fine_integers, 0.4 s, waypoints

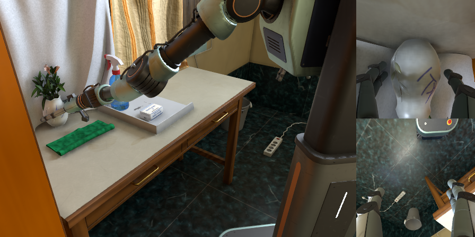R 544 -236 119, 0 0 -100, 0 100 0, 126, tips 0 -75 146, 12 74 147, -12 74 147. L 448 842 59, 38 83 -41, -91 42 0, 118, tips 0 68 145, 12 -67 146, -12 -66 146. Camera -599 475 588, 86 -12 -50, -13 -99 0
54382,-23646,11940,10,-31400,38,12610,0,-7488,14559,1151,7362,14674,-1151,7362,14675,44759,84191,5908,-11184,17449,7172,11789,0,6836,14532,1151,-6688,14648,-1151,-6637,14644

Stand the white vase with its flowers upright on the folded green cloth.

54366,-23658,11931,8,-31407,19,12610,0,-7487,14560,1151,7360,14675,-1152,7360,14675,44893,84446,5633,-11190,17478,7152,11844,0,6818,14499,1151,-6658,14616,-1152,-6608,14683
